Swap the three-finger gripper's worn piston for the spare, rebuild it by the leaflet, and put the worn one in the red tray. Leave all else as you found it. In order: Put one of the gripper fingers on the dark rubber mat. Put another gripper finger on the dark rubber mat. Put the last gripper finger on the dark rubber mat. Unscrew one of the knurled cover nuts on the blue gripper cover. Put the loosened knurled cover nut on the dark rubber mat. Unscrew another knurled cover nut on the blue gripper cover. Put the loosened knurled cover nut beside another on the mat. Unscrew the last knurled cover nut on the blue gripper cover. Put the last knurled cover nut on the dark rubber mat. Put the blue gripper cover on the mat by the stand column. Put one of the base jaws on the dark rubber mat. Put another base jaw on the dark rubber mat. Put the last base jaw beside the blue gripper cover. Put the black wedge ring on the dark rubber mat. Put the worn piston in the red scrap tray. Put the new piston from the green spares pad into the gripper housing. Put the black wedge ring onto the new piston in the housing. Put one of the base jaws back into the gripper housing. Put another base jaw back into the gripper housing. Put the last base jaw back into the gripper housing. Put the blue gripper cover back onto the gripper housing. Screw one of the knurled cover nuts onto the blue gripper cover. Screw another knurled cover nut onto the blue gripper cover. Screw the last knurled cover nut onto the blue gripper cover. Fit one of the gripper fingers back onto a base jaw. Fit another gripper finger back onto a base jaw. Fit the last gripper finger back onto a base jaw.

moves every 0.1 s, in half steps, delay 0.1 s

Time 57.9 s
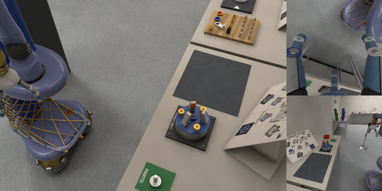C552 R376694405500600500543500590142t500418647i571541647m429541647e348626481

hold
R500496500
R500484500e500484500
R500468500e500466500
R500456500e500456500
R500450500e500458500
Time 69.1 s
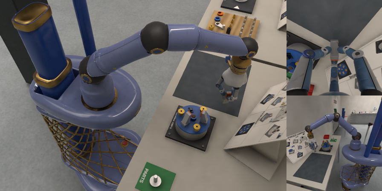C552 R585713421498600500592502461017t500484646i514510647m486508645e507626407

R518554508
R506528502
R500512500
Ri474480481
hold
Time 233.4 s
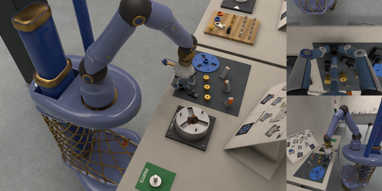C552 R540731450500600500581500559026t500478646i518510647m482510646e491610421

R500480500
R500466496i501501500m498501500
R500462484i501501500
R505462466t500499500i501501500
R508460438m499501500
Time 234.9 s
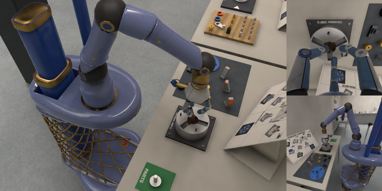C552 R546709398500600500580500559031t500476646i520512647m479512646e476606406

hold
hold
hold
R500512500t500502500i497499500m502499500
R500522502t500504500i496497500m504498500
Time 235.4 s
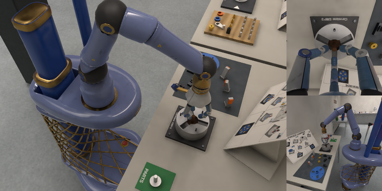C552 R546709396500600500581500559031t500476646i520512647m479512646e476606405

R500524502t500504500i496497500e508510484
R500522500t500504500i495497500m504498500e508508484
R500514500t500504500i495498500m504498500e506504492
Rt500504500i495498500m504497500e502502500
Rt500504500i495497500m504497500
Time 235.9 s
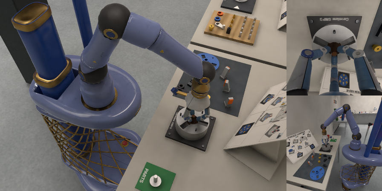C552 R546715396500600500581500559020t500482646i515508647m484509647e478607403

Rt500504500i495497500m504497500
Rt500504500i495497500m505498500
Rt500499500i499499499m505498500
Rt500504498i493496496m506497497
Rt500509495i487492491m511493492
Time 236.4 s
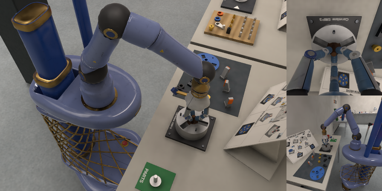C552 R546715396500600500581500559011t500485647i510506648m488507648e478608403

R500498500i487493492
R500480500
R500458498i489494494
R500442498i489493494
R500436494t500509496i489493493m512494494
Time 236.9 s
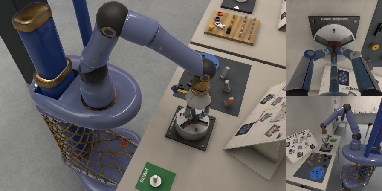C552 R546709396500600500581500559009t500486646i509506646m489506646e475605406

R499436466500504502500t500510495i487492492m513493492
R496442434500508502500t500512494i485491490m515492491
R492462404500510500500i485490490
R491480388500512500500
R491496380500512500500
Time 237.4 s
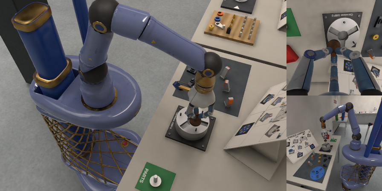C552 R544695380500600500584500554008t500486646i509505646m489506646e472606402

R491504378500514500500
R491510380498514500500
R491514380498514500500
R491520380498512500500
R491524382498512500500
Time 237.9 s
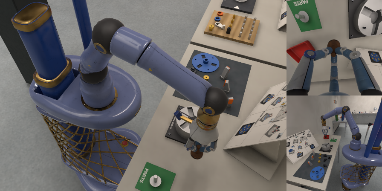C552 R542697347500600501590500543008t500486646i509505646m489506646e476615386

R491526384498514500500
R491530384498514500500
R493538386498512500500
R495542396496512498500
R496542424496508498500
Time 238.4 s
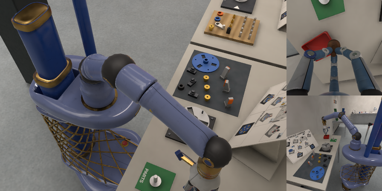C552 R540704318499600501594500533008t500486646i509505646m489506646e481629372

R497536454498504500500
R499522478498502500500
hold
hold
hold
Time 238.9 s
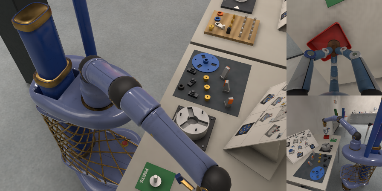C552 R539712306500600500596500529008t500486646i509505646m489506646e484640365

hold
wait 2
R502498500
Rt500512494i486490491m515491491
hold
hold
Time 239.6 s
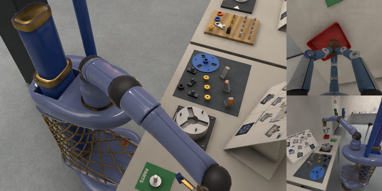C552 R539711306500600500596500529008t500486646i509505646m489506646e484640366

R498516500
R498536500
R500544500
R500542502
R500528500
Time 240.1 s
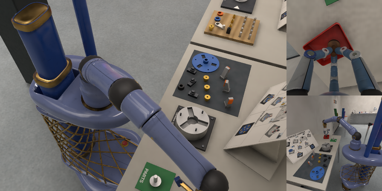C552 R539719306500600500596500529008t500486646i509505646m489506646e484641365

R500514500
R500506500
hold
hold
R500500500500502500500t500506497i493495496m508495496
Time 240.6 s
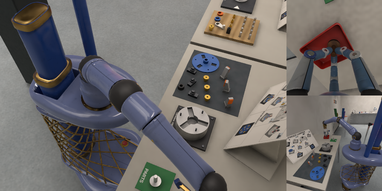C552 R539722306500600500596500529008t500486646i509505646m489506646e485642364

Rt500499500i499500500m501500500
Ri501500500m499500500
Rt500499500i501501500m499501500
Rt500498499i502501499m498501499
R500496500500502500500t500497500i502501500
R500478500t500491500i510506500m492505500
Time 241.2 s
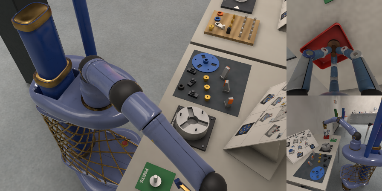C552 R539722306500600500596500528014t500483646i511507646m487507646e485642364

R498460502t500493501
R490456510
R477460521e472458513
R455470545500502500500e449430527
R432482566500504500500
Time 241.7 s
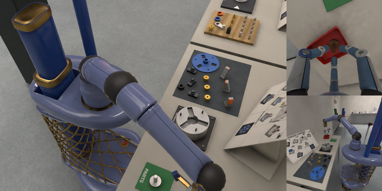C552 R535713309500600499596500527032t500476646i520512646m479512646e481636367

R420492578502504500500
R414502582502504500500
R416510582502504500500
R422514578504504500500
R440518561
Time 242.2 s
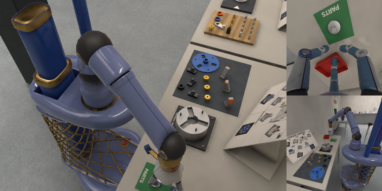C552 R514713331501600499597500524032t500476647i521512647m479512646e465614382

R461520539502502502500
R482514518
hold
R498502500
hold
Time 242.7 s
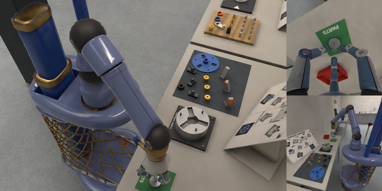C552 R506716338500600499597500522032t500476647i521512647m479512646e461609389

R500502500t500503500i498498500m502499500
R504510498t500505500i496497500m504498500
R506520498t500505500
R504526498t500505500i496498500m504498500
R500524500t500505500i496498500m504498500
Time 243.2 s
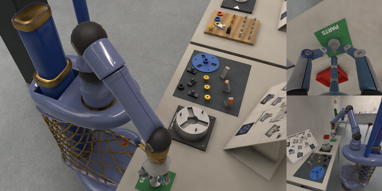C552 R507719337500600500597500522024t500481647i517510647m482510646e461610387

R498514500t500505500i496498500m504498500
R500504500t500505500i496497500m504498500
Rt500505500i495497500m504498500
Rt500501500i495497500m504498500
Rt500499500i497499500m502499500
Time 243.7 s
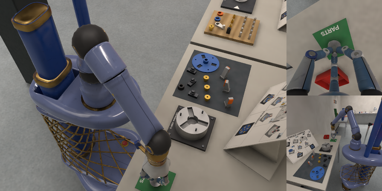C552 R507722337500600500597500522012t500487647i512507647m487508647e462611385

Rt500505497i494497496m506496496
Rt500512495i488494493m512493493
Rt500513493i487493491m514492491
R500496502t500512494
R508484514i487492492
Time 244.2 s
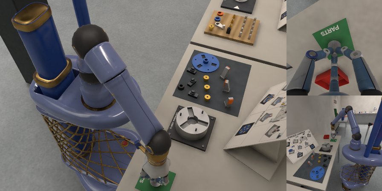C552 R507722337500600500597500522008t500489646i511506646m489507646e462611385

R519468530
R537460555i486491491
R552456575t500512494i485491491m514491491
R560460588m515490491
R562464592
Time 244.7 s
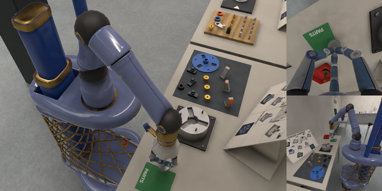C552 R518712354500600499597500522008t500489646i511506646m489507646e464606397

R562468594
R562472594
R564476596
R564480594
R564486594
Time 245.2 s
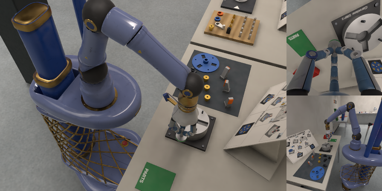C552 R535705380500600499597501522008t500489646i511506646m489507646e469603406

R560494590e528506503
R546504569
R529514543
R513510520
hold
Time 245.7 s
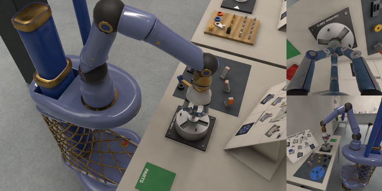C552 R546706396499600499597501522008t500489646i511506646m489507646e475605407

hold
hold
R500500500
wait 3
R500500498
hold
R500500500
hold
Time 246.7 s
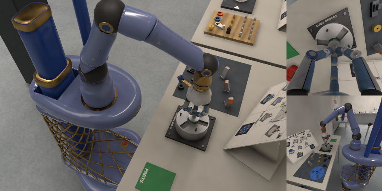C552 R546706396500600500597500522008t500489646i511506646m489507646e475605406

R498502500
R498506500
R498508500498500502500
R498508500i486490491
R500510500500500500500
R500510500
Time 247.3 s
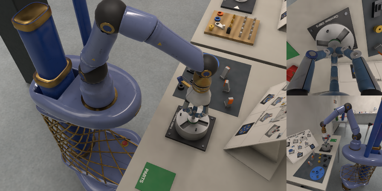C552 R546708396499600499597501522008t500489646i511506646m489507646e476606406

R500510502
R498508502
R498508500
R500510500
R500510500
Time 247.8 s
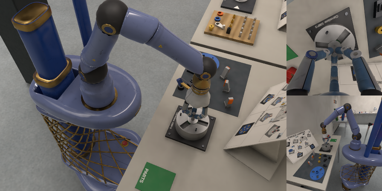C552 R545711396499600499597501522008t500489646i511505646m489507646e477606405

R500508500
R500508500
R500508500m514490491
R500508500
R500510500
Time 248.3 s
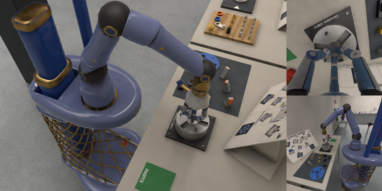C552 R546714396499600499597501522008t500489646i511505646m489506646e478607404

R500508500
R500506500
R498504500
hold
R500500500
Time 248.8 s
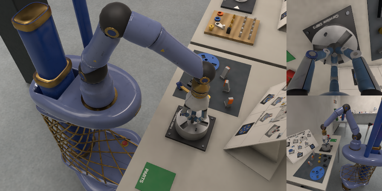C552 R546715396499600499597501522008t500489646i511505646m489506646e479607404

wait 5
Rt500510495i489493493m510492493
Rt500503498i496498498m504497498
R498500500500502500500t500499500i501500500m499500500
Rt500499500i501501500m499501500
R500498500t500498500i502501500m499501500
R500496500t500498500i502501500m498501500
R500478500t500494500i505503500m495503500
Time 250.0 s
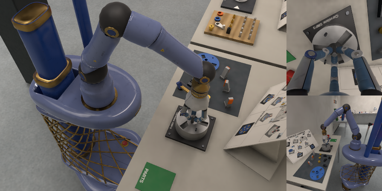C552 R545715396499600499598501522013t500486646i513507646m487508646e479607404

R500460502t500489500i509506500m491505500
R500454512500490500500t500486500i512507500m488507500
R497462528500472500500t500489500m491505500
R495482558500442500500
R492504588502414502500i502502500
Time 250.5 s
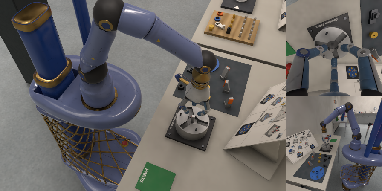C552 R545706401500600499593501537041t500471647i525514646m475514646e474605408

R489520604502400502500
R489530610502394500500
R487536612502392500500
R487540610502394500500
R489548610502394500500e550524489
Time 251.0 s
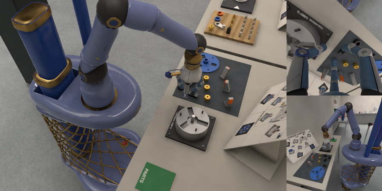C552 R542713430500600499522501598044t500470647i526515646m474515646e476604411

R489552602502402500500
R492550574502430500500
R493542546502458500500
R496524520502480500500
R500506506
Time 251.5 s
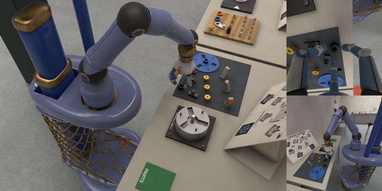C552 R540726450499600499456500590044t500470647i526515646m474515646e490611410

hold
hold
R500500498
hold
hold
R500500498
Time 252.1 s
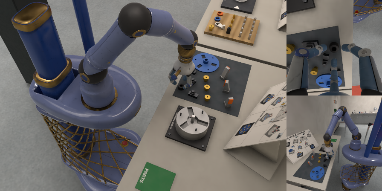C552 R540726450500600500455500589044t500470647i526515646m474515646e491612410

hold
hold
hold
R500508500t500505500i496497500m504498500
R500518500
R500522498t500505500m504498500
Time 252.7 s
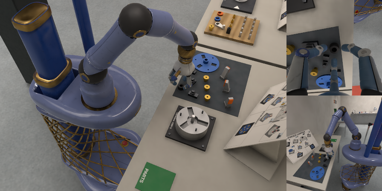C552 R540728450500600500455500589038t500474647i523513646m476514646e492613410

R498518500t500505500i496498500m504498500
R498510500t500505500i496498500m504498500
Rt500505500i496498500m504498500
R500500500t500505500i496498500m504498500
Rt500499500i496498500m504498500
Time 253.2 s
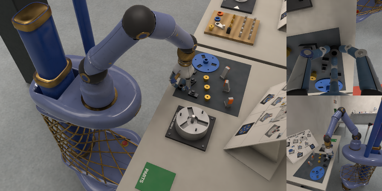C552 R540731450500600500455500589027t500480647i519511646m481511646e494614410

Rt500499500i496498500m500499500
Rt500503499i497498499m503498499
Rt500509497i492496496m508495496
Rt500510497i490495495m510494495
hold
R500500502i491494495
Rt500507497
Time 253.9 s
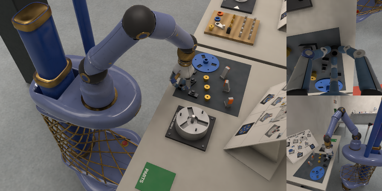C552 R540731450500600500455500589022t500482647i516510647m482510646e494614410

Rm510495496
hold
hold
R502482490500506500500
R503464476500516500500
R505452446500538500500
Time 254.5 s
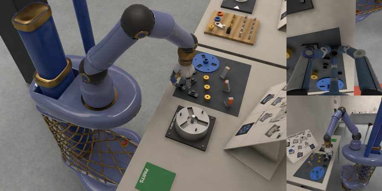C552 R540727448500600500460500592022t500482647i517510646m483510646e491612410

R510446418500560500500t500508496i490494495m510496495
R512446402500574500500t500509495i489493494m512495494
R513448392500580500500t500510495i487493493m513494493
R513452388500582502500i486492493
R513456388500582502500
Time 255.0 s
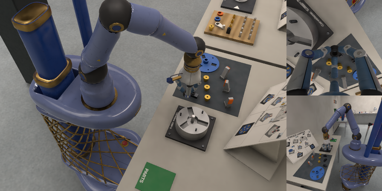C552 R543713421500600501527499596022t500482646i517510646m484510646e476605408

R513462388498584502500t500510496
R513472392498580502500i486493493
R510490416498562500500
R505506446498540500500
R503508474498520500500
